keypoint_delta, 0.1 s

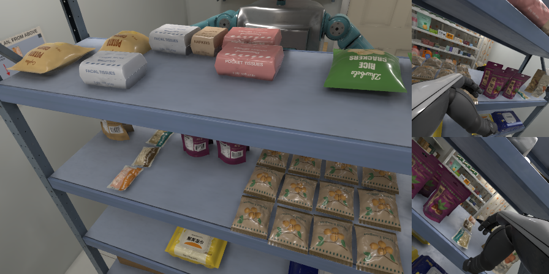R -176 562 1051, -15 91 -39, -33 -42 -84, 70, tips 15 4 124, 21 89 125, 4 89 125. L 274 562 904, -82 47 32, 36 0 93, 70, tips 15 -5 124, 21 -89 125, 4 -89 125. Base. Camera 1814, -5 61 79, 100 8 0

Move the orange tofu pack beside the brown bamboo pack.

R499501497501502504498499496t500500500m500500500 L499501497501500505498501496t500500500i500500500m500500500 B502500500
